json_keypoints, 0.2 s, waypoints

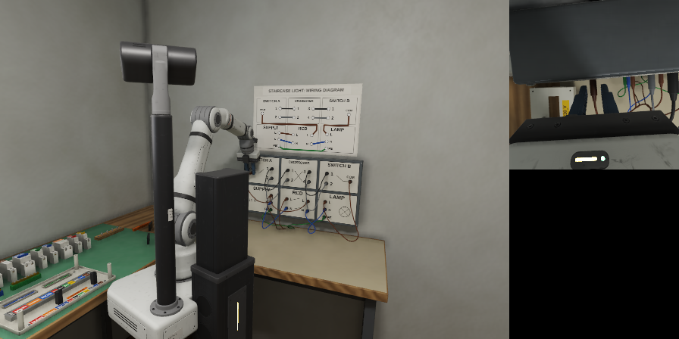R 241 -610 289, 10 -36 -93, -96 -28 0, 23. Base. Camera -730 605 556, 61 -78 -16, -79 -62 2
{"arm": {"points": [229.0, -566.4, 399.8, 261.9, -603.8, 288.5, 220.5, -615.7, 288.6]}, "base": [0.0, 0.0, 0.000]}

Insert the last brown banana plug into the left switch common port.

{"arm": {"points": [229.0, -565.2, 401.7, 261.9, -602.6, 290.4, 220.5, -614.5, 290.6]}, "base": [-0.2, 0.0, 0.000]}
